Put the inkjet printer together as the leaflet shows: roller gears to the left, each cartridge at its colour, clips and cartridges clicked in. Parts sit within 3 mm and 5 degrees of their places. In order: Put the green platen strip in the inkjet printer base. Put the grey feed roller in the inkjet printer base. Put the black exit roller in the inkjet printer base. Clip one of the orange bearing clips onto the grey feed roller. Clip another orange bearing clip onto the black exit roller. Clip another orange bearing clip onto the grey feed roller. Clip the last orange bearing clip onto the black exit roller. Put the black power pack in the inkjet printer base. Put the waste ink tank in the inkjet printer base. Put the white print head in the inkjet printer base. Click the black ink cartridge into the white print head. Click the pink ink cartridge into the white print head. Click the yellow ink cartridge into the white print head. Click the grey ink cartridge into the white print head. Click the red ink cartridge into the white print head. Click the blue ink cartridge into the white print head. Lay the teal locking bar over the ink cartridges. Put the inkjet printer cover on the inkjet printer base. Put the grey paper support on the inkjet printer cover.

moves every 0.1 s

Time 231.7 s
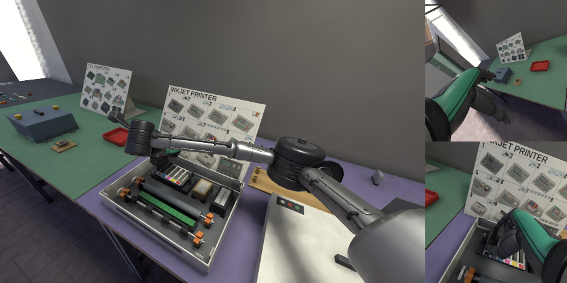C534 R459589350471593523549494587030t515515624i514574625m506545563r490543556l478542551e545554311 L369519301488594532530534411096t515512623i521394624m504394625r487393622l472396602e374543207

hold
R500499499
hold
hold
R500498500
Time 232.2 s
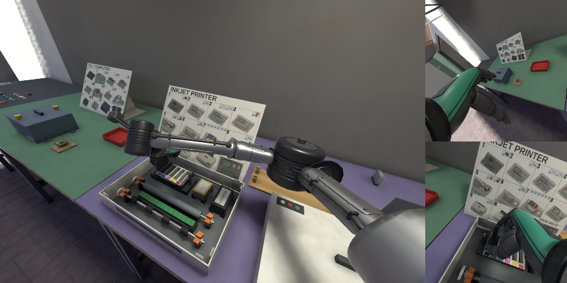C534 R459589350471593523549494587030t514515624i514574625m506545563r490543556l478542551e545554311 L369519301488594532530534411096t515512623i521394624m504394625r487393622l472396602e374543208

R500496500
R500496500
hold
hold
R501499500500499500500
R501499499501497502500
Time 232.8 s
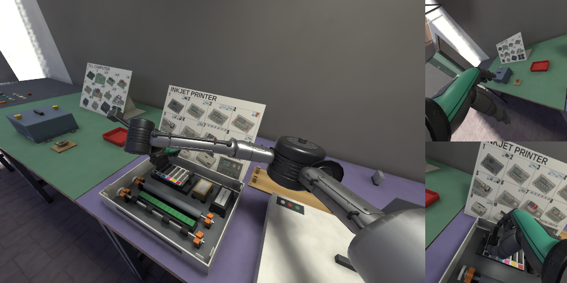C534 R459588350471593522548494587030t514515624i514574625m506545563r490543556l478542551e545553311 L369519301488594532530534411096t515512623i521394624m504394625r487393622l472396602e374543207

R501501499501496503500
R501503500t500519497i504480495
R501504500
R500505500
R500506500
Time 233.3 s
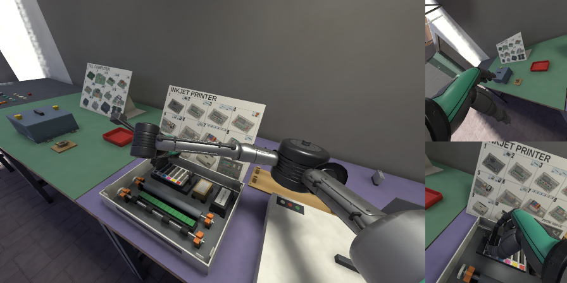C534 R459590350468592523546494589030t514514624i516573625m506545563r490543556l478542551e548555311 L369519301488594532530534411096t515512623i521394624m504394625r487393622l472396602e374544208

R500506500
Ri501482496
hold
hold
R500499501
hold
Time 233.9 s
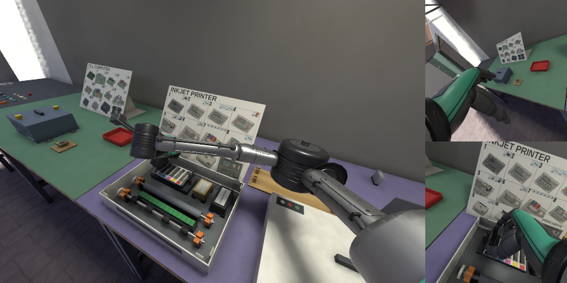C534 R459590350468592523546494589030t514514624i515573625m506545563r490543556l478542551e548555311 L369519301488594532530534411096t515512623i521394624m504394625r487393622l472396602e374544208

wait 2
R501501500500500500500
hold
R501500500
R501496500
R500495500499500500500t502521497
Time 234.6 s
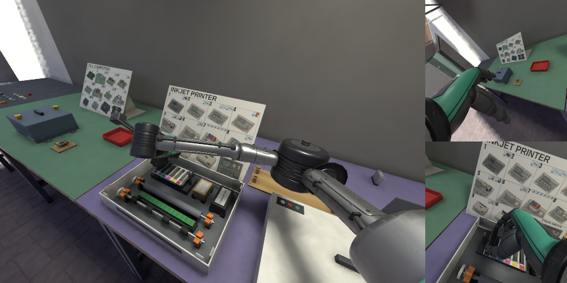C534 R460589350468592523546494589030t513514624i515573625m506545563r490543556l478542551e548555311 L369519301488594532530534411096t515512623i521394624m504394625r487393622l472396602e374544208

hold
R500498500
hold
hold
R501499500499501500500
R501499501498503501500
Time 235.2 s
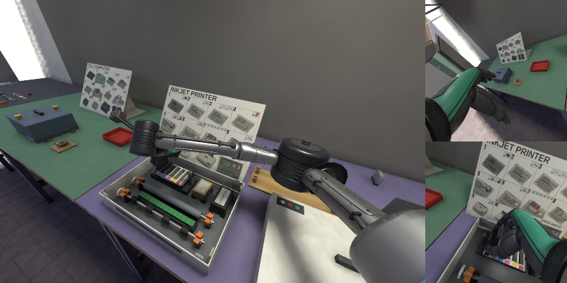C534 R460589350468592522546495589030t514514624i515573625m506545563r490543556l478542551e548554311 L369519301488594532530534411096t515512623i521394624m504394625r487393622l472396602e374543208

R500500501497503501500
R500502500
R500504499
R501505500
R501507500
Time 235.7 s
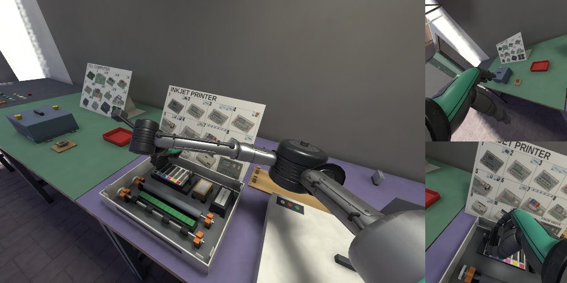C534 R459589350468592521548497587030t514514624i515573625m506545563r490543556l478542551e547555311 L369519301488594532530534411096t515512623i521394624m504394625r487393622l472396602e374544208

Rt503520497
R500499501500500500500
hold
R500500501
hold
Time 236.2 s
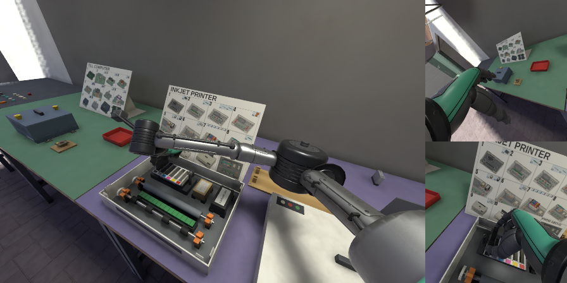C534 R460589350468592521548497587030t515514624i515573625m506545563r490543556l478542551e547555310 L369519301488594532530534411096t515512623i521394624m504394625r487393622l472396602e374543207

hold
hold
R500497500499500499500
R500495500
R500495500
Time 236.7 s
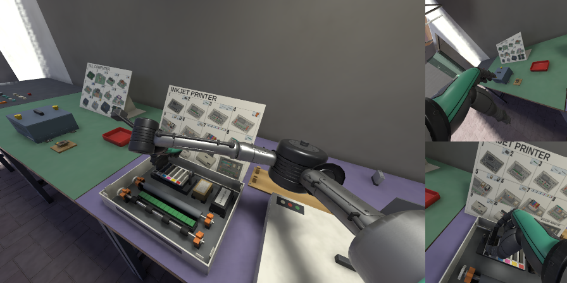C534 R460589350468593521548497587030t515514624i515573625m506545563r490543556l478542551e547555310 L369519301488594532530534411096t515512623i521394624m504394625r487393622l472396602e374543207

hold
hold
hold
hold
R500500500500499501500
R501501499500498501500
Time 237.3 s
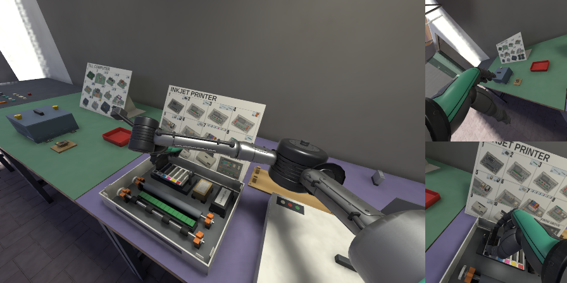C534 R460588350468592520548497588030t515514624i515573625m506545563r490543556l478542551e547555311 L369519301488594532530534411096t515512623i521394624m504394625r487393622l472396602e374543207

R501502499
R501503500500499500500
R500505500
R500506500
R500506500
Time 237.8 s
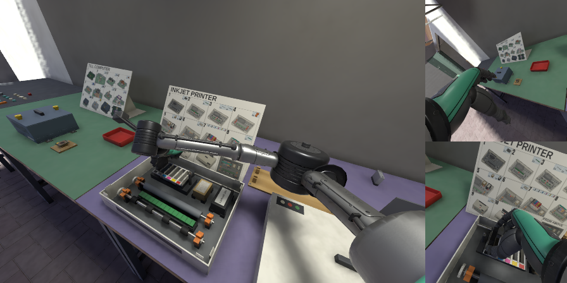C534 R460591350467592520546498589031t516513624i515573625m506545563r490543556l478542551e548556311 L369519301488594532530534411096t515512623i521394624m504394625r487393622l472396602e374544208

R500503501
hold
hold
R501504501499500500500
R501507501t501532493i503473492r500500501
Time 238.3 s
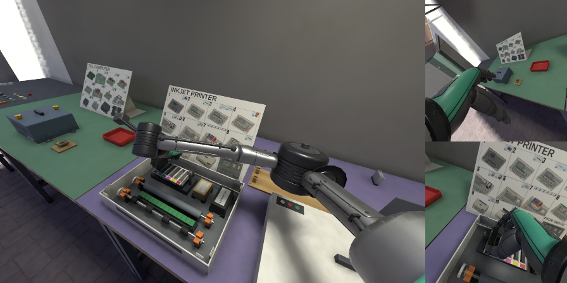C534 R459591350467592520546498589031t516513624i515573625m506545563r490543556l478542551e548557310 L369519301488594532530534411096t515512623i521394624m504394625r487393622l472396602e374544208

R501509501498500500500t502541488i505464487
R501511501498499499500t502542487i506464486
R501511501498499499500t502543487i506463486r499500500
R502514501498499499500
R502517501497499499500t502542487
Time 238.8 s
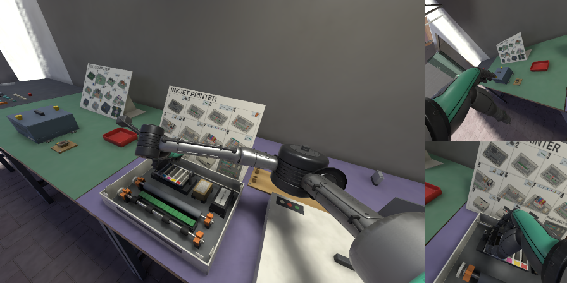C534 R459594351466592517545500589029t516514624i515572625m506545563r490543556l478542551e549558311 L369519301488594532530534411096t515512623i521394624m504394625r487393622l472396602e374544208

R501519502496500499500t503542487i506462485
R501514501497500499500
R501513501499500499500
R500507500501501499500
R500500500503502498500t501532492i504471491e497497501
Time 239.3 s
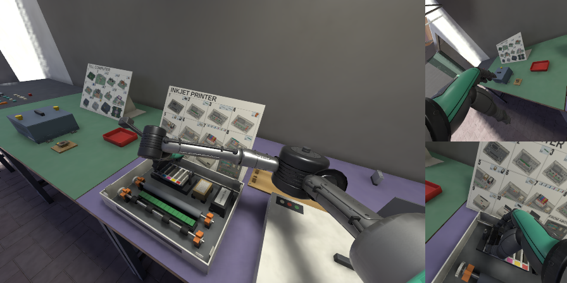C534 R460595351465592516544501590029t517514624i515572625m506545563r489543556l478542551e549559311 L369519301488594532530534411096t515512623i521394624m504394625r487393622l472396602e374544208

R500500500503502498500t500511499i501489498
R500500500t501500500i501500500
R501500500500501500500t501499500i501501500
Rt501499500i501502500
Rt500499500i500502500
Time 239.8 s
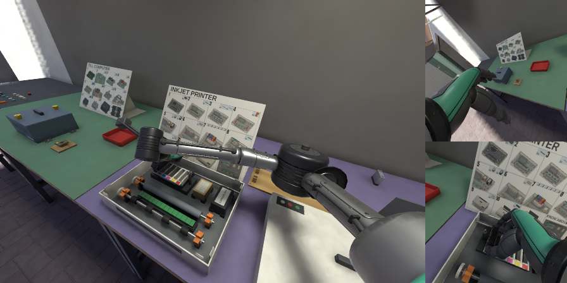C534 R460595350467592519546498589033t517511624i515575625m506545563r489543556l478542551e549557310 L369518301488594532530534411096t515512623i521394624m504394625r487393622l472396602e374543208

Rt500496500i500506500m500499502r500499501l500499501
Rt499497500i500507500m500499505r500499504l500500503
Rt498499500m500498507l501498505
Rt498502500m500499507r500499507l500499503
Rm500500506l501498505
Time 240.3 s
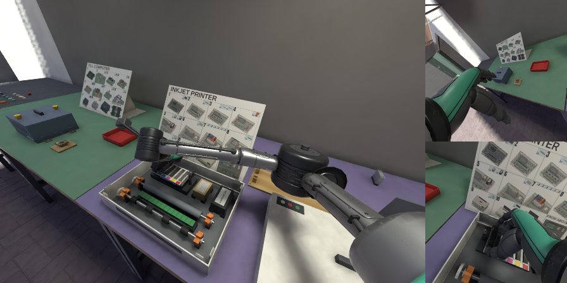C534 R460595350467592519546498589038t516509625i515582625m506543570r490541561l478540555e549557310 L369518301488594532530534411096t515512623i521394624m504394625r487393622l472396602e374543208

Rr500499505
Rr500500502l501499503
Rt500501500m500500501r500500501
Rl500500501
R500498500
R500489500
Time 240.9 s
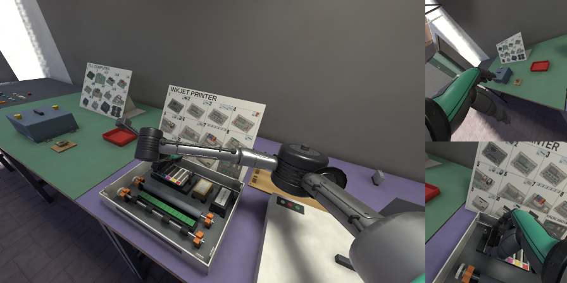C534 R460595350467592519546498589037t515511625i515582625m506543574r490541566l478539559e549557310 L369519301488594532530534411096t515512623i521394624m504394625r487393622l472396602e374543208

R501476500
R508462498
R517454495t500498500i500504500e513482504
R531457492t500495500i500505500e526483503
R542467489e537489500
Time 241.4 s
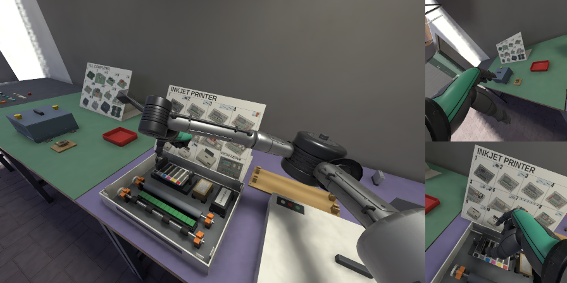C534 R469576348467592520546498589042t515508625i515586625m506543574r490541566l478539559e554550312 L369519301488594532530534411096t515512623i521394624m504394625r487393622l472396602e374543208

R551479487e546496495
R554487487e551499491
R556493486e553500486
R556497486e556500481
R556499486e556498476
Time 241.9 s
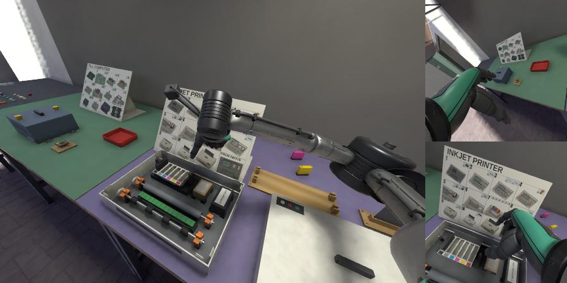C534 R496571341467592520546498589044t515506625i515587625m506543574r490541566l478539559e580549306 L369519301488594532530534411096t515512623i521394624m504394625r487393622l472396602e374544207

R556500486e556496470
R557500488e556493463
R557499491e556487455
R558500496499501499500
R557499501499503499500
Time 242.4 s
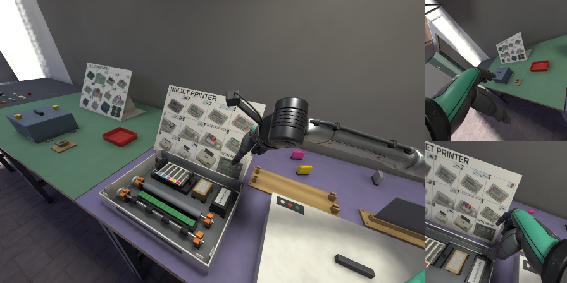C534 R526571337467592520547498588044t515506625i515587625m506543574r490541566l478539559e608544286 L369519301488594532530534411096t515512623i521394624m504394625r487393622l472396602e374544208

R556499506498509497500
R555498511497514496500
R552499518496517495500
R551499523495518495500
R548499528495518495500
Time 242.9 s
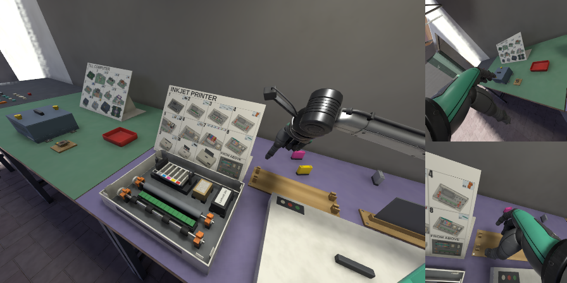C534 R554571345479596521568499573044t515506625i515587625m506543574r490541566l478539559e618539271 L369519301488594532530534411096t515512623i521394624m504394625r487393622l472396602e374544208

R546499532495518495500
R544499535495518495500
R543499536495518496500
R543499537495518496500
R543500537495518496500e485504523
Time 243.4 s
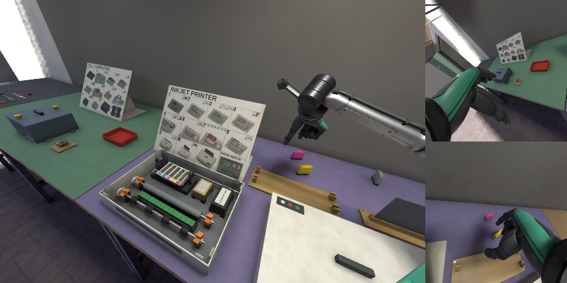C534 R577571363492598515587500548044t515506625i515587625m506543574r490541566l478539559e614542278 L369519301488594532530534411096t515512623i521394624m504394625r487393622l472396602e374543208

R543503537495518497500e482505525
R542506537495518497500e480506525
R540515535495518497500
R537521533495518497500
R530534527495518498500
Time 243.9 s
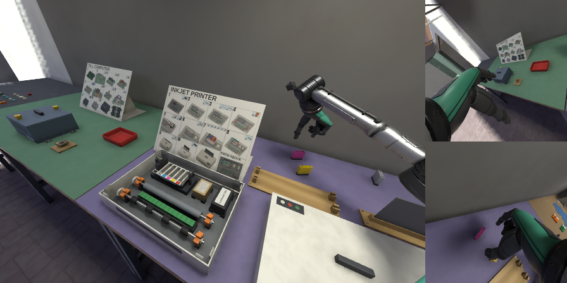C534 R598578380498600506598501518044t515506625i515587625m506543574r490541566l478539559e603545292 L369519301488594532530534411096t515512623i521394624m504394625r487393622l472396602e374544207

R522542520495517498500
R512539512496513498500
R504528505498508498500
R500515501500503499500
hold
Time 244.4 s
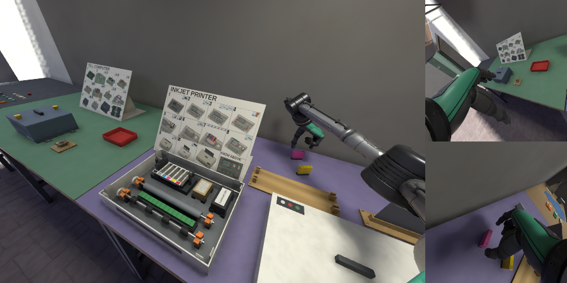C534 R603593384500600501600500502044t515506625i515587625m506543574r490541566l478539559e593549299 L369519301488594532530534411096t515512623i521394624m504394625r487393622l472396602e374543207

hold
hold
R499512501
R499523502
R499522501
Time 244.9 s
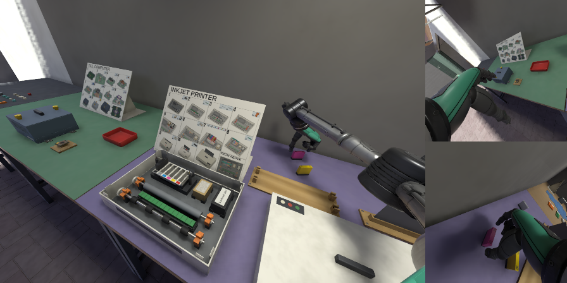C534 R603600385500600501600500502044t515506625i515587625m506543574r490541566l478539559e592551299 L369519301488594532530534411096t515512623i521394624m504394625r487393622l472396602e374544208

R500511501
R500503500
hold
hold
Rt500505500i500494500
hold
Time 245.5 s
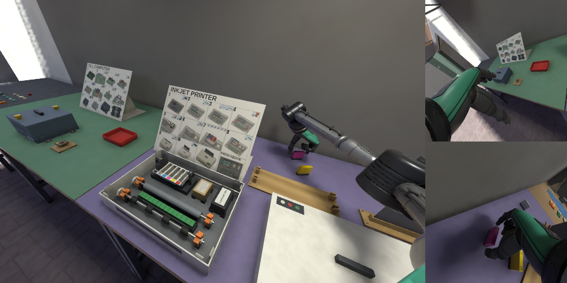C534 R603601385500600501600500502043t515507625i515586625m506543574r490541566l478539559e592552299 L369519301488594532530534411096t515512623i521394624m504394625r487393622l472396602e374544208

Ri500494500
Rt500504500i500495500
Ri500495500
Rt500503500i500495500
Rt500503500i500495500
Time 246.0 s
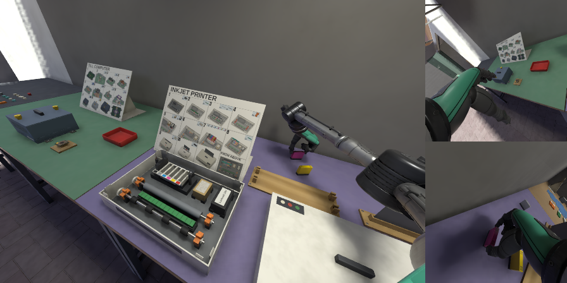C534 R603601385500600501600500502032t515513625i515576625m506543574r490541566l478539559e592552299 L369519301488594532530534411096t515512623i521394624m504394625r487393622l472396602e374544208

Rt500504500i500496500
hold
Rt501511499i501490499m500500498r500500498l501500498
Rt501518497i502483497m500500497r500500497
Rt501519497i502482496m500500497l501501497
Rt501520497i502480496m500500497r500500497l501501497
Rm500500497r500500497
Rm500500497l500500498
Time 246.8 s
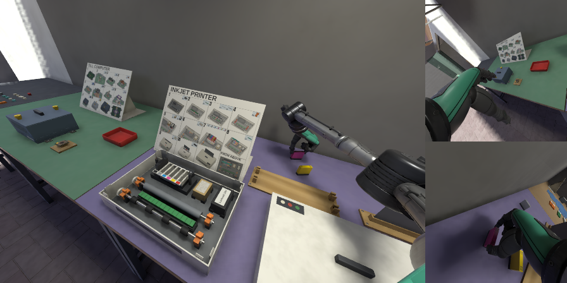C534 R603601385500600501600500502029t515515625i515574625m506543569r490541562l479540555e592552299 L369519301488594532530534411096t515512623i521394624m504394625r487393622l472396602e374543208

Rt501520496m500500497r500500497l500500498
hold
R500488500m500500497r500501497l500501498
R500468500
R500452499e503482501
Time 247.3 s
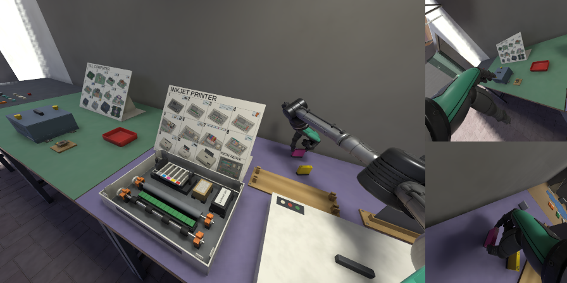C534 R603598385500600501600499503029t515515624i515575626m506543566r490541558l478540553e592550299 L369519301488594532530534411096t515512623i521394624m504394625r487393622l472396602e374543207

R500447499i502480495m500501498r500501498l500501498
R500453499
R500464500
R500478500
hold
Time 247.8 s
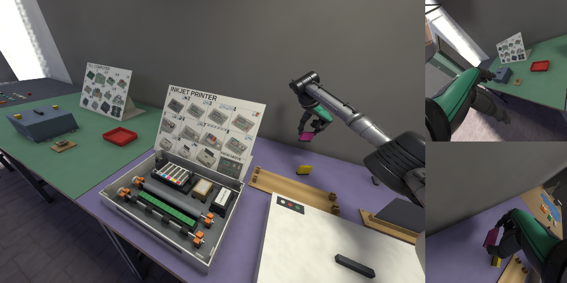C534 R603575385500600501600500502029t515515624i515574625m506544563r490542556l478542551e592543301 L369518301488594532530534411096t515512623i521394624m504394625r487393622l472396602e374543208

hold
hold
hold
B499500499
B496503490
B489508473
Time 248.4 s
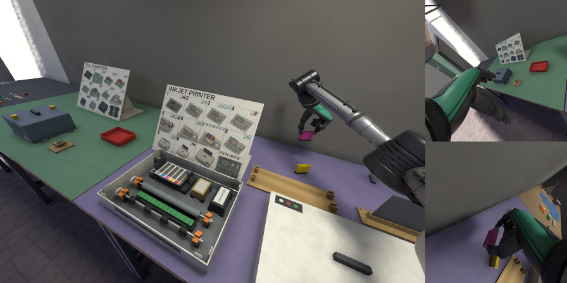C534 R603576385501600501600499502029t515515624i515574625m506544563r490542556l478542551e591542302 L369518301488594531530534411096t515512623i521394624m504394625r487393622l472396602e374543206

R501497498 B482514455
B476518443
B474521437
B475520439
B479517448
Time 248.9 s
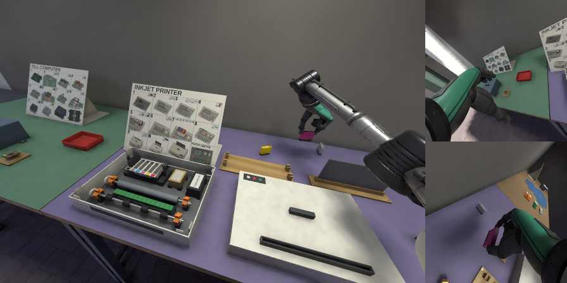C534 R603575385500600502600500502029t515515624i515574625m506544563r490542556l478542551e590543304 L369518301488594532530534411096t515512623i521394624m504394625r487393622l472396602e374544207

B485511463
B493506481
hold
hold
hold
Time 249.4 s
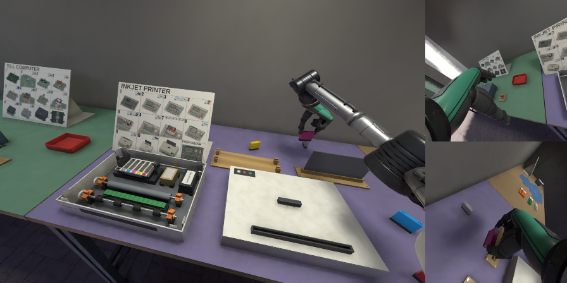C534 R603575385500600501600500503029t515515624i515574625m506544563r490542556l478542551e592542300 L369519301488594531530534411096t515512623i521394624m504394625r487393622l472396602e374543207

hold
hold
hold
hold
R482499497500493500500
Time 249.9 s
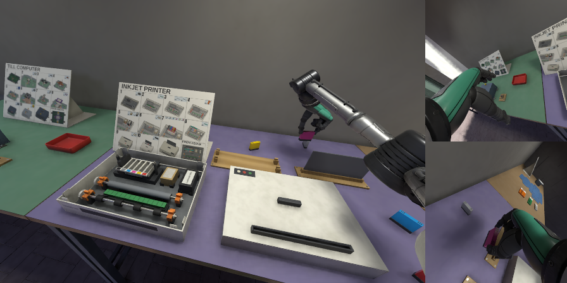C534 R602575385500600501600500503029t515515624i515574625m506544563r490542556l478542551e592542301 L369518301488594532530534411096t515512623i521394624m504394625r487393622l472396602e374543207

R464499493500485500500
R455498490500481500500
R454498490499481500500
R454499490499481500500
R454500491499481501500
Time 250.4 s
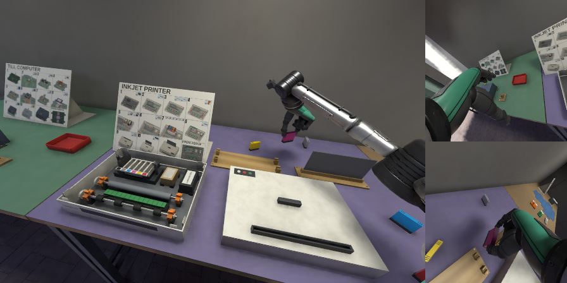C534 R579575380501600501593499536029t515515624i515574625m506544563r490542556l478542551e596545298 L369518301488594532530534411096t515512623i521394624m504394625r487393622l472396602e374543208

R455499491500481501500e502500499
R455498491500481501500
R455498490500481500500
R454499491499481500500
R455499491499481500500
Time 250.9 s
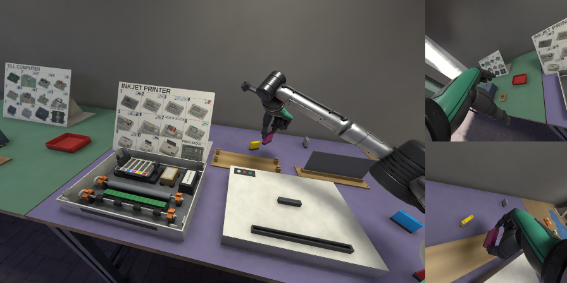C534 R556575375500600501576499565029t515515624i515574625m506544563r490542556l478542551e595546298 L369518301488594532530534411096t515512623i521394624m504394625r487393622l472396602e374543208

R455499491500481501500
R455499491500482501500
R455499491500482500500e489500507
R455498491499481500500
R455498490499481500500
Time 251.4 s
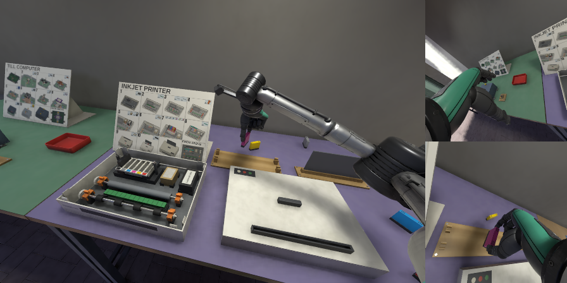C534 R532575371500600500550500586029t515515624i515574625m506544563r490542556l478542551e589547302 L369518301488594532530534411096t515512623i521394624m504394625r487393622l472396602e374543208

R455499491500481501500
R454499491500482501500
R454499490500483500500
R452498490500486500500t500520497m500501499r500501500e477500510
R450498490500492500500e469499512
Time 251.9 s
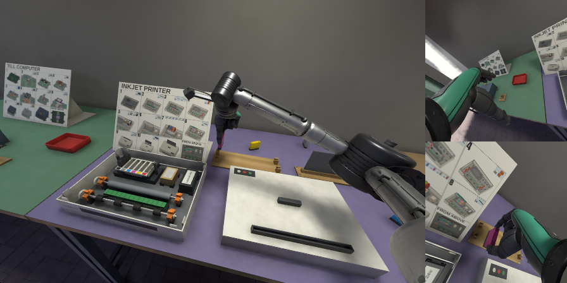C534 R508575366500600500524500597030t515515624i515574625m506545563r490542556l478542551e579548306 L369518301488594532530534411096t515512623i521394624m504394625r487393622l472396602e374543208

R447498489e461499512
R445499488e457500511
R445499488501500501500e456500508
R446500489e454499506
R446498489
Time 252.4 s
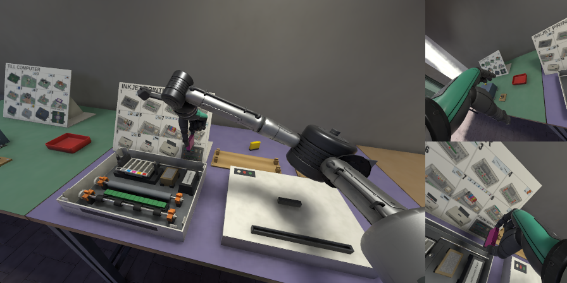C534 R480575360499600500523500597030t514515624i515574625m506545562r490543556l478542551e557547312 L369518301488594532530534411096t515512623i521394624m504394625r487393622l472396602e374543208

R446499488
R446499488
R446500489
R446501488
R447505488e450491484
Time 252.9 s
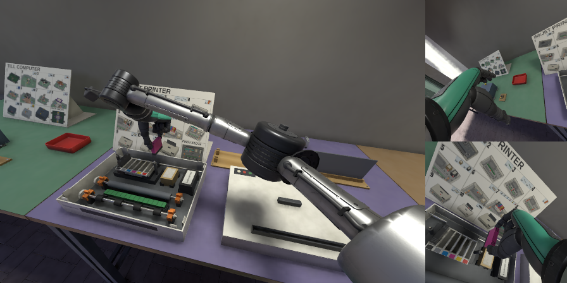C534 R452576354500600500523500597030t514515624i515574625m506545562r490543556l478542551e530545309 L369518301488594531530534411096t515512623i521394624m504394625r487393622l472396602e374543208

R450509489e454485482
R464513493e468488485
R481515497e484496492
R494510500e495500497
hold
